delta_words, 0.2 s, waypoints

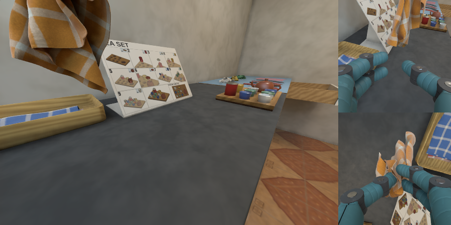R -172 -166 215, 0 100 0, -88 0 48, 0, tips 0 -5 146, 12 10 148, -12 13 146. L -291 -57 82, 48 29 83, 87 -1 -50, 18, tips 0 18 145, 12 -17 147, -12 -17 146. Base. Head -43 23. Camera 975, 0 39 92, 100 0 0

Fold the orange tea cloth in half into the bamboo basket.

R left 7 near 5 tipaway 0t500512494i500488495m500493497 L right 2 near 1 tipaway 2 cw 1 open 1t500500500i500500500m500500500 B500500500
